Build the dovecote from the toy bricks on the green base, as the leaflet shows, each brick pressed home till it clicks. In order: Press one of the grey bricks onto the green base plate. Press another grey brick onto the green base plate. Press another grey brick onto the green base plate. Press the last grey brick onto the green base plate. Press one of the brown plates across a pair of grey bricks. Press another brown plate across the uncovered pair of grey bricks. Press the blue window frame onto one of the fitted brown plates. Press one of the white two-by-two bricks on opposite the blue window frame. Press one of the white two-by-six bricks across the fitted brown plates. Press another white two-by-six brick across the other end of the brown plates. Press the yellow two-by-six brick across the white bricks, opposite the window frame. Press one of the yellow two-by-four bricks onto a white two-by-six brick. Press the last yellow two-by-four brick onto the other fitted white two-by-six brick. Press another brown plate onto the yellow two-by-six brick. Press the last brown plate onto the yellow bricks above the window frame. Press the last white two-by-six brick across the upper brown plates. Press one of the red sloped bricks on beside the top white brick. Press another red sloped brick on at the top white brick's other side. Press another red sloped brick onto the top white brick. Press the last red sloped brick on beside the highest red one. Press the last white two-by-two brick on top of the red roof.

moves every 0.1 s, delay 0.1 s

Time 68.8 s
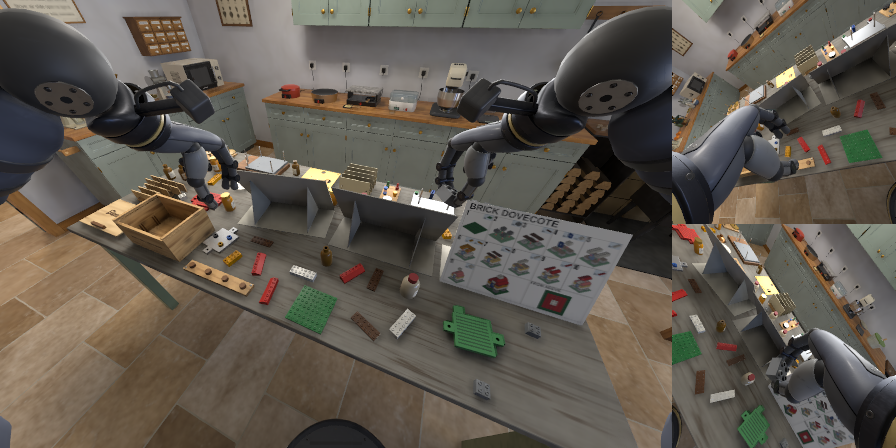C544 R550561331501600501484499599026t515525624i523566625m506566625r490543556l478542551e621552285 L449559330500600500486500401043t515482625i524424625m506424626r490460567l479461559e379551283 E500543

R464539507505489497500
R460544509506487497500
R458547509506486497500t502527491i499488496m499487495
R458548508506486496500t503530489i499486496m499485494
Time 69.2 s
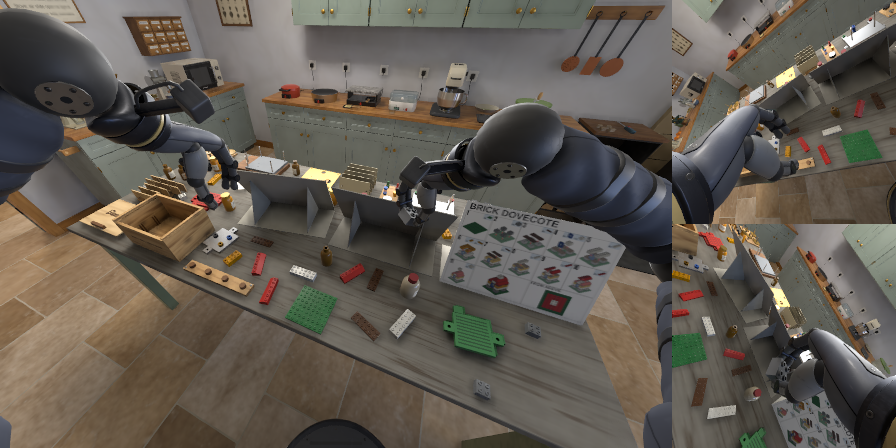C544 R536577334504600508469494595026t515525624i523566625m506566625r490543556l478542551e617558290 L449559330500600500486500401043t515482625i524424625m506424626r490460567l479461559e379551283 E500543

R458549507506486496500t503533487i499484495m499484493
R458549508506486496500t503535487i498484495m500483493e476524516
R459550508506487495500e475523515
R460550508506487495500
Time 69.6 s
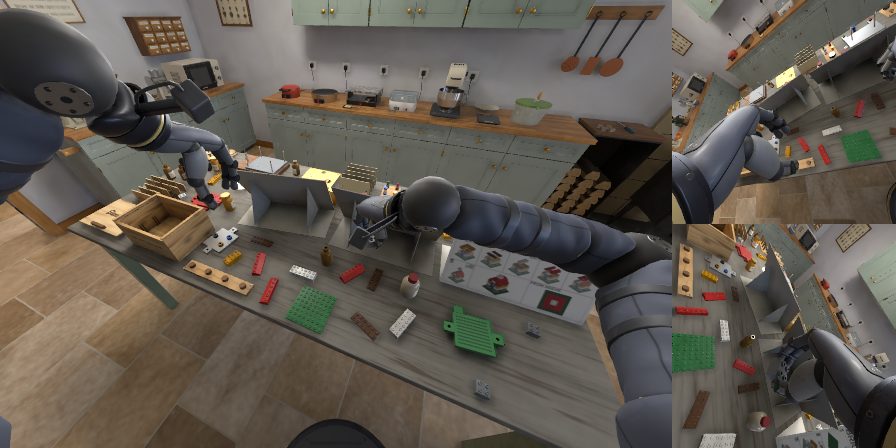C544 R516600338509598519447489584025t515526624i524566625m507566625r490543556l478542551e604571299 L449559330500600500486500401043t515482625i524424625m506424626r490460567l479461559e379551283 E500543

R460550508506486495500
R461551508506486494500
R462552508505487494500
R463552508505487494500e468521507
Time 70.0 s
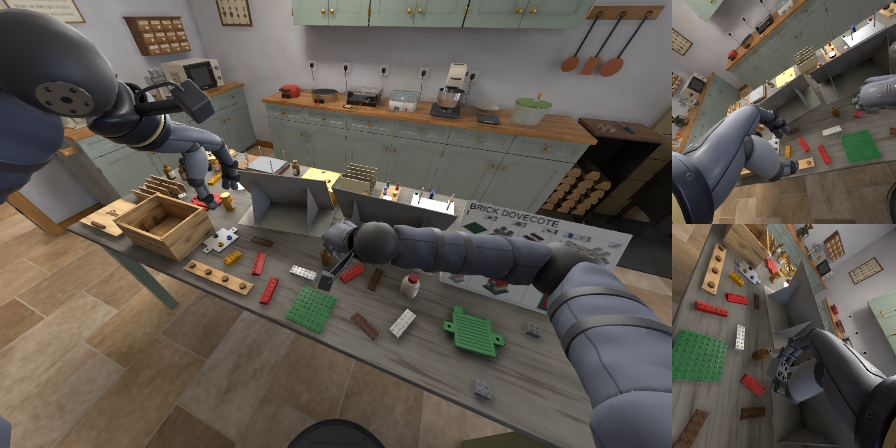C544 R499622342513595528431489571025t515526624i524566625m507566625r490543556l478542551e591582304 L449559330500600500486500401043t515482625i524424625m506424626r490460567l479461559e379551283 E500543

R464553508505487493500e467519506
R465554508505487493500t504534486m498482492e466520504
R466555507505487493500e465521502
R469556506505487492500e465520499
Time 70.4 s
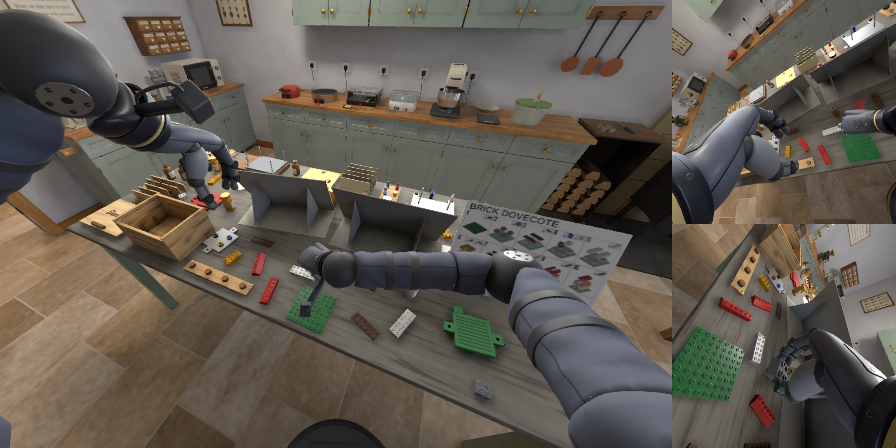C544 R484644345517591537417493556025t515526624i524566625m506566625r490543556l478542551e576591306 L449559330500600500486500401043t515482625i524424625m506424626r490460567l479461559e379551283 E500543

R475555506505488492500e467520497
R480552505504489493500e471518495
R488545503503492495500e479516494
R495534502502495497500
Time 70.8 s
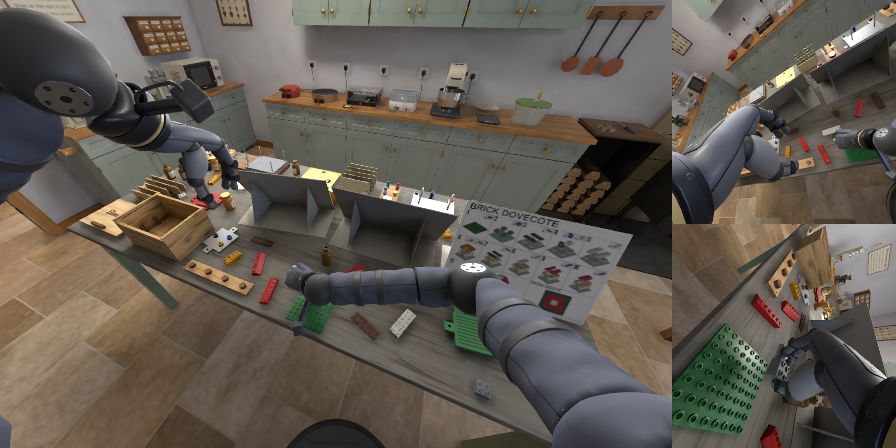C544 R475664347520588544410499543025t515526624i523566625m505566625r490543556l478542551e565597305 L449559330500600500486500401043t515482625i524424625m506424626r490460567l479461559e379551283 E500543

R500519501
hold
Rt503527491i499487496m500486494
Rt503524493i499488497m500487495
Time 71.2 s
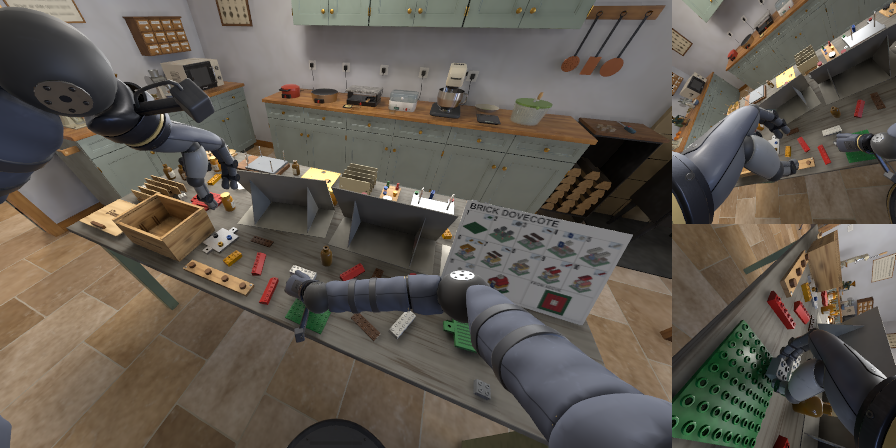C544 R475671347520587546408500540025t515526624i524566625m506566625r490543556l478542551e562600303 L449559330500600500486500401043t515482625i524424625m506424626r490460567l479461559e379551283 E500543

Rt503524492
hold
hold
R500500501
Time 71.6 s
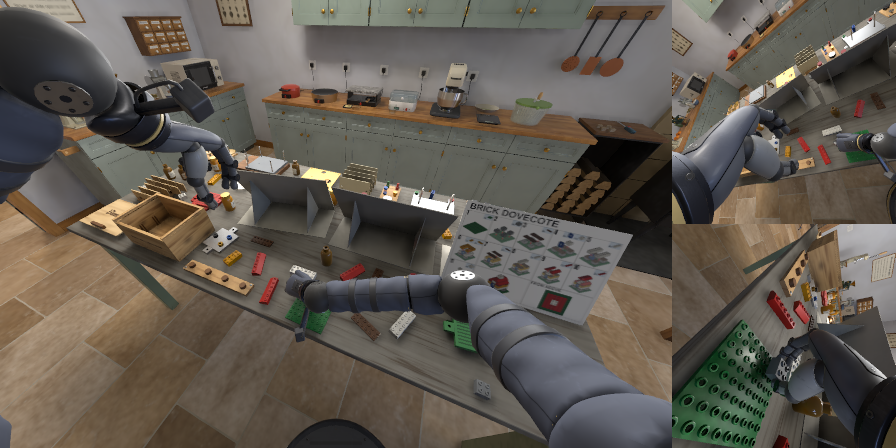C544 R475671347520587546408500540026t516526624i524567626m506566625r490543556l478542551e562600303 L449559330500600500486500401043t515482625i524424625m506424626r490460567l479461559e379551283 E500543

hold
hold
hold
R504502500500498501500
R507504500500497503500
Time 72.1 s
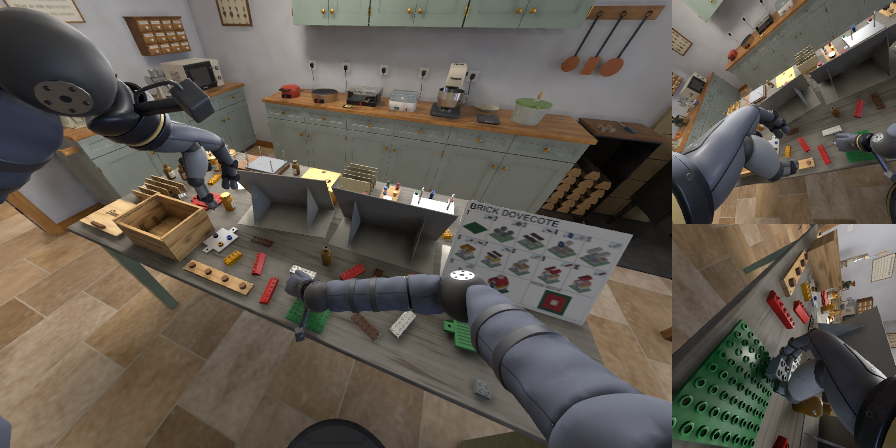C544 R475671347520587546408500540026t516526624i524567626m506566625r490543556l478542551e562600303 L449559330500600500486500401043t515482625i524424625m506424626r490460567l479461559e379551283 E500543

R506506500
R503506500
hold
Rt503527491i498486496m500485494
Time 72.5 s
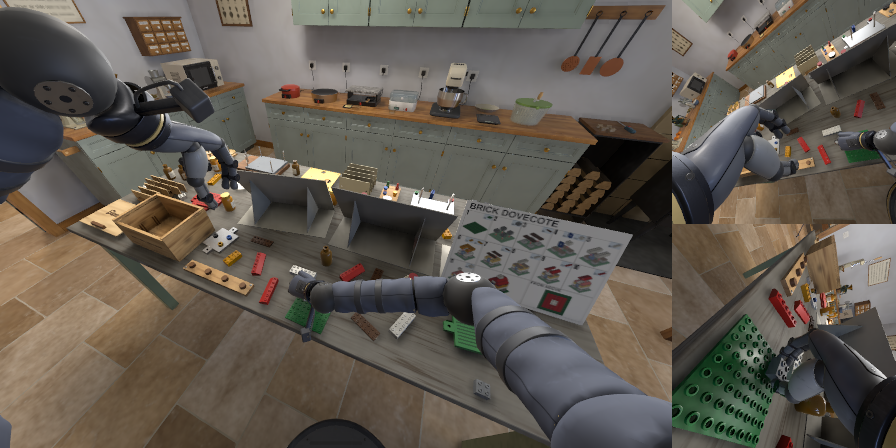C544 R476672348516587546407497538026t515526624i524567626m506566625r490543556l478542551e564601302 L449559330500600500486500401043t515482625i524424625m506424626r490460567l479461559e379551283 E500543

Rt503531489i498484495m500484493
Rt504534487i498483494m499482492
hold
R501503498
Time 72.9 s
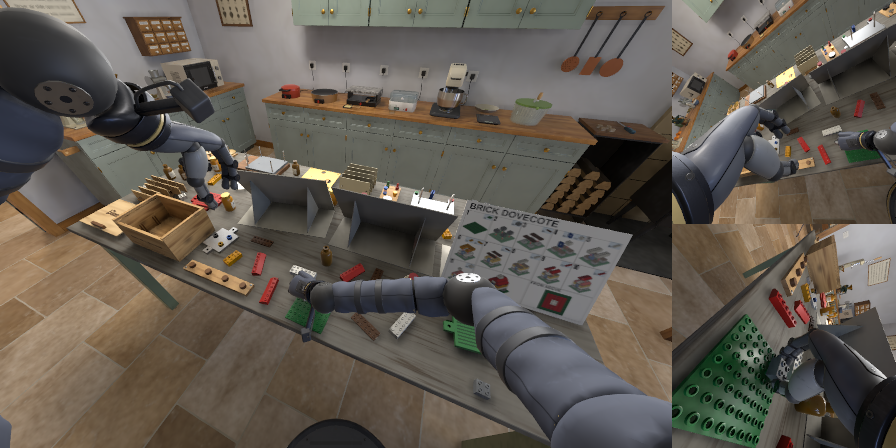C544 R476672348516587546407497538025t515526624i524566626m507566625r490543556l478542551e564601302 L449559330500600500486500401043t515482625i524424625m506424626r490460567l479461559e379551283 E500543

R501502497500499500500
hold
R501503499
hold
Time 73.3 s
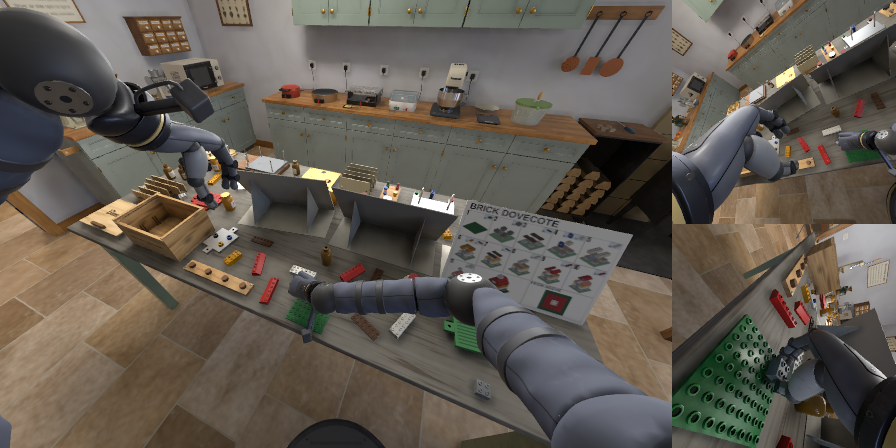C544 R476672347516587547407497537025t514526624i524566625m506566625r490543556l478542551e565601302 L449559330500600500486500401043t515482625i524424625m506424626r490460567l479461559e379551283 E500543

hold
hold
R500501499
R500499499
R500498498499502500500
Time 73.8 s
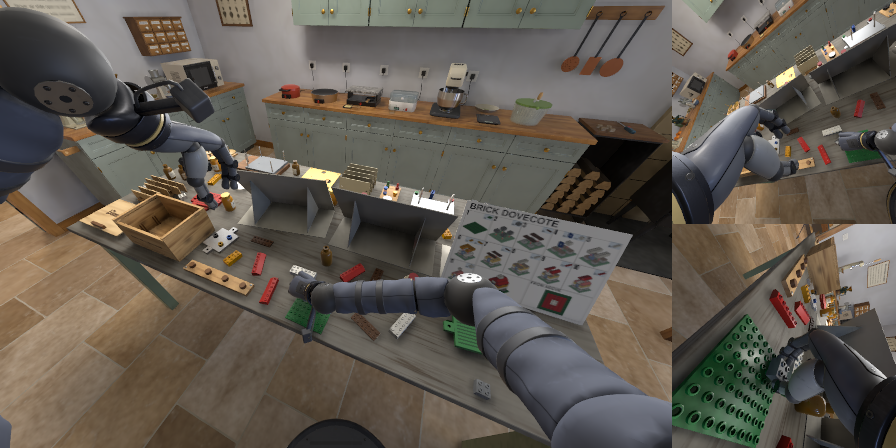C544 R476672347516587547407497537025t514526624i524566625m506566625r490543556l478542551e565601302 L449559330500600500486500401043t515482625i524424625m506424626r490460567l479461559e379551283 E500543

R500498498500503501500t505528491i498487496m500486494
R499500498t504525492i498489496m500488495
R500502499
R500503500i498488496
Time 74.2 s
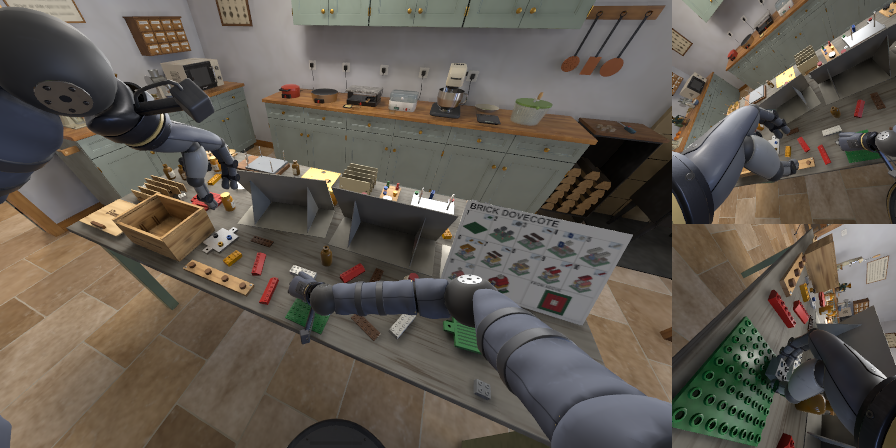C544 R476672346516587546408496539026t516525624i524566625m507566625r490543556l478542551e565602301 L449559330500600500486500401043t515482625i524424625m506424626r490460567l479461559e379551283 E500543

R500504500
Rt502527491i498487496m499487495
Rt503530490i498485496m499486494
Rt504533487i498484495m499484493
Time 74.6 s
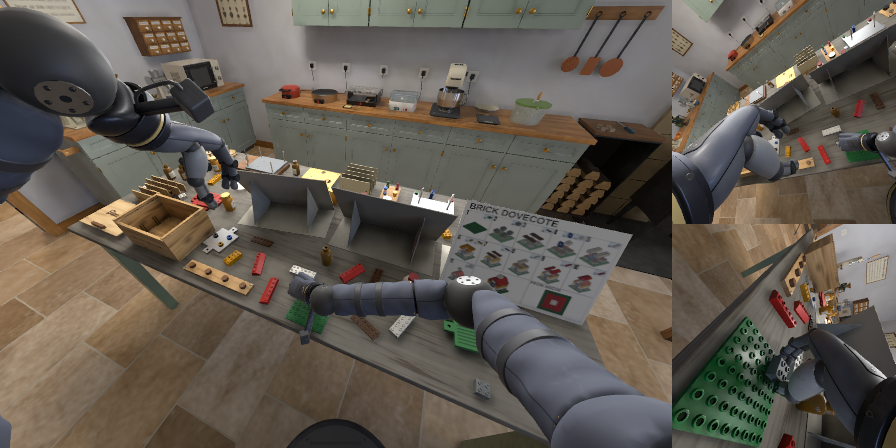C543 R476672347516587546408496539026t515525624i523566625m506566625r490543556l478542551e565602302 L449559330500600500486500401043t515482625i524424625m506424626r490460567l479461559e379551283 E500543

Rt504534486i498483494m499483492
R501503501499499500500
R502502503498496500500m500483493
R502501504497493500500
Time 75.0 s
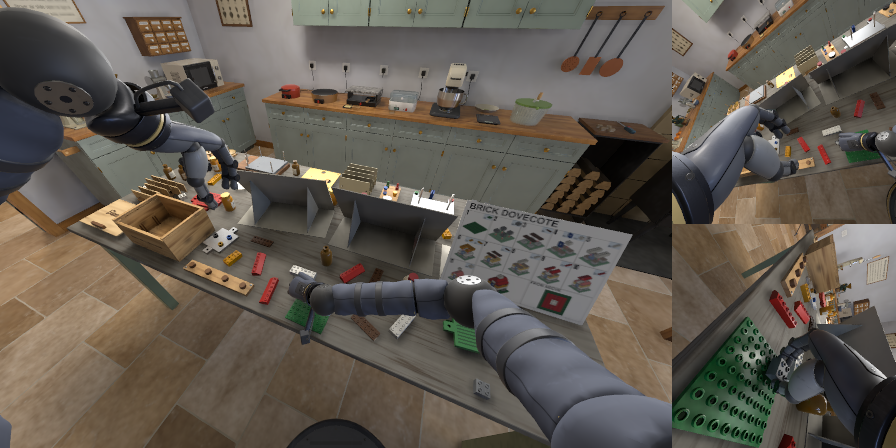C544 R476672347515588546407497537025t515526624i523566625m506566625r490543556l478542551e565601302 L449559330500600500486500401043t515482625i524424625m506424626r490460567l479461559e379551283 E500543

R502502503498496500500
R501502500500501500500t503531489i499485496m499485494
R500503499t503534487i498483495m498483493
hold
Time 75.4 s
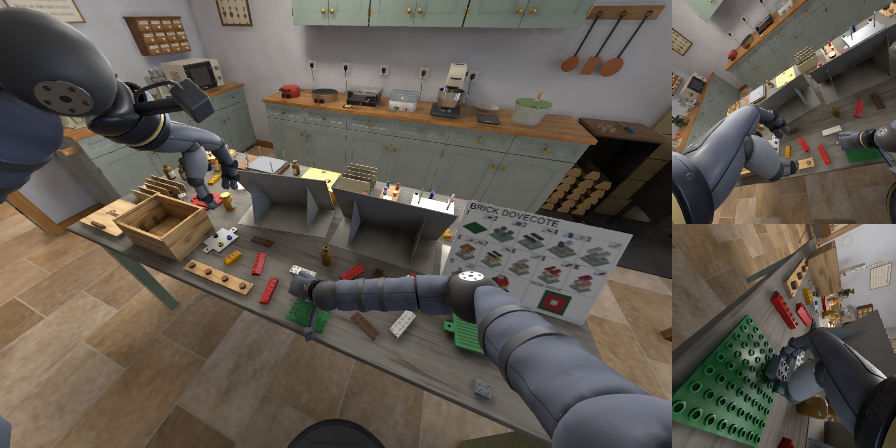C544 R476673347514588545406497535025t516526624i523566625m507566625r490543556l478542551e566600302 L449559330500600500486500401043t515482625i524424625m506424626r490460567l479461559e379551283 E500543

hold
hold
R500503500500499498500
R500503500501498496500
hold
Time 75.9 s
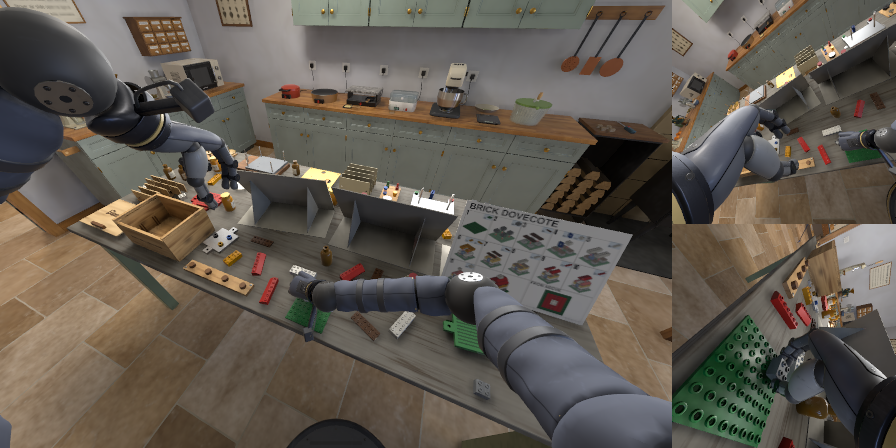C544 R476673347515588546406498534025t516526624i522566625m506566625r490543556l478542551e565600303 L449559330500600500486500401043t515482625i524424625m506424626r490460567l479461559e379551283 E500543

R500503500500500500500
R501506500
R501510500
R501514500
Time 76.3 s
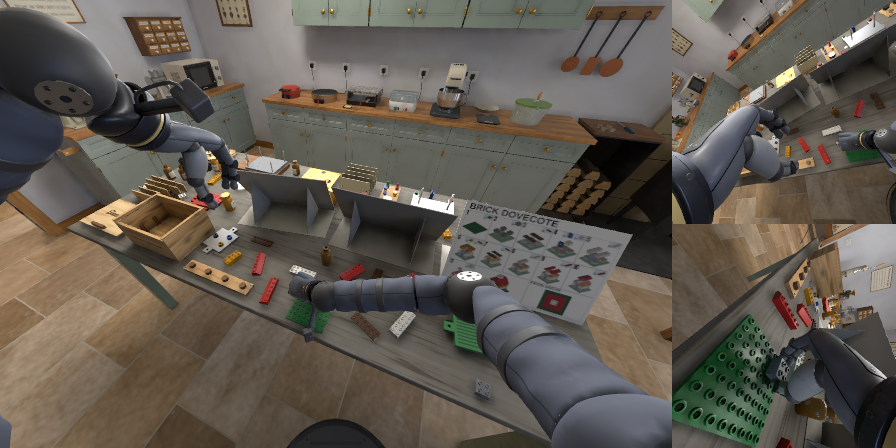C543 R476673347515587547406498534025t516525624i522566625m506565625r490543556l478542551e565600303 L449559330500600500486500401043t515482625i524424625m506424626r490460567l479461559e379551283 E500543

R501516500
R501516500
hold
R501513500
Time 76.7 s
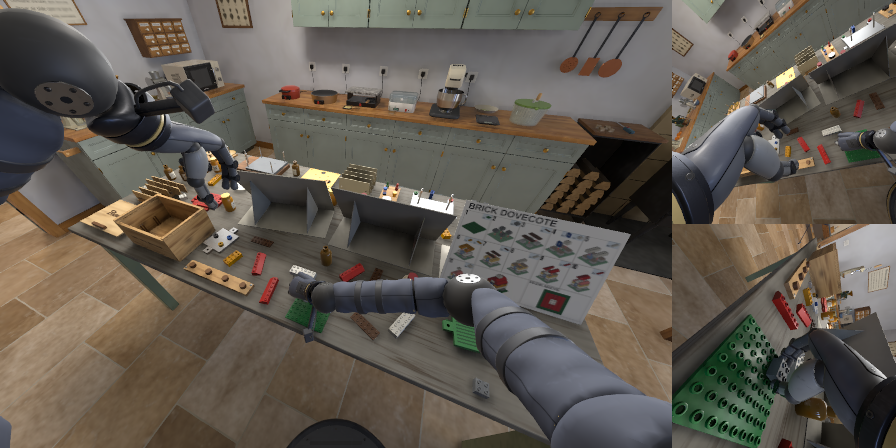C543 R475673348514587548406497534025t515524624i521564625m505564625r490543556l478542551e564602303 L449559330500600500486501401043t515482625i524424625m506424626r490460567l479461559e379551284 E500543

R502510500e498498501
R501507500
R501505500
R501504499
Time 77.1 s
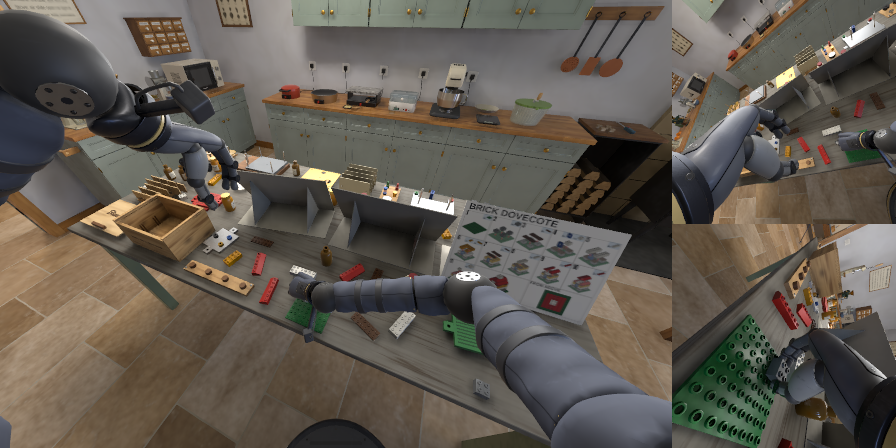C543 R476673347515587547406498534025t516524624i522565625m505564625r490543556l478542551e564600303 L449559330500600500486500401043t515482625i524424625m506424626r490460567l479461559e379551283 E500543

R501504499499500499500
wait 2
R501502499t501519495i500491498m500492497
R501501499t499500500i500499500m500499500
Rt500498500i500501500m500501500
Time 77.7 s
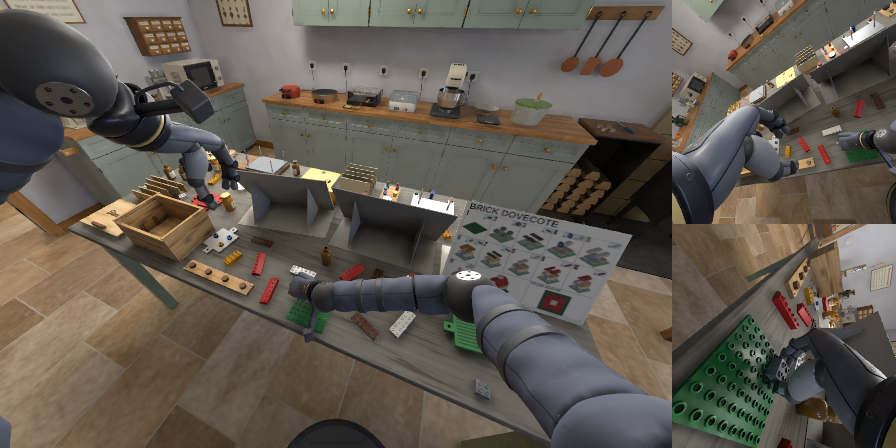C544 R476673347515587546406498534026t516524624i522565625m506565625r490543556l478542551e565600303 L449559330500600500486500401043t515482625i524424625m506424626r490460567l479461559e379551283 E500543

R501500500t500498500i500503500m500503500
Rt500497500i500504500m500504500
R500497500t500494500i500509500m500508500r500499502l500499501
R500489500t499495500i501510500m500507500r500496504l501497503
